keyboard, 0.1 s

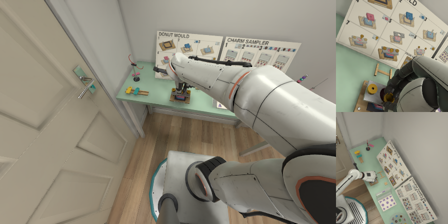R 82 506 491, -1 100 2, 45 -1 90, 14, tips 21 48 176, 34 85 178, 9 83 177, -14 61 80, -31 60 72. Base. Camera 584, 0 83 55, 100 0 0

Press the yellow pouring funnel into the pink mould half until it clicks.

> r1 x14 thumb -2 -16 7 index 2 8 3 middle 0 7 4
